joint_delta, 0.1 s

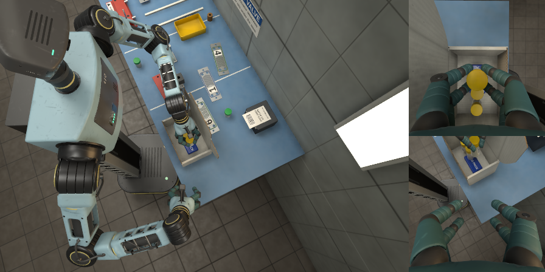R joints -20 44 19 127 79 -96 25, 332 -274 221, 5 50 -86, 100 -9 0, 49, tips 19 -33 131, 19 32 131, -19 33 131, -19 -33 131. L joints 34 27 -73 115 35 -73 102, 347 -42 131, 18 -39 -90, -91 -41 0, 12, tips 18 14 131, 19 -14 131, -19 -15 131, -19 16 131. Torso joints 893. Base. Camera 403 -325 1180, 1 28 -96, 100 -3 0

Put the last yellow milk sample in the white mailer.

R500500500500500500500501t500501500i500501500m500500500r500500500 L476493484447475552483488t500498499i500504499m500505498r500497499 B500500500
